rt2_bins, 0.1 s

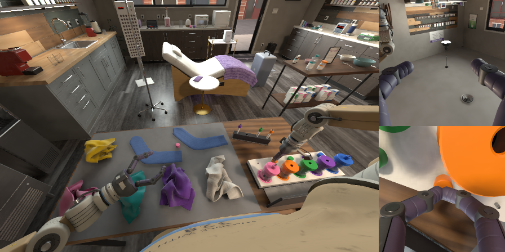R 227 -581 915, 2 -1 -100, -11 99 -1, 0, tips 0 -5 144, 0 5 145. L 347 2 1080, 35 -94 0, 94 35 0, 70, tips 0 43 146, 0 -43 146. Base. Head -22 46. Camera 84 -24 1509, 65 -26 -72, -38 -93 0

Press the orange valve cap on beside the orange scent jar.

0 128 128 128 128 128 128 255 128 128 128 128 128 128 128 128 128 128 128 128 113 128 128 128 128 128 128 128 128 128 128 128
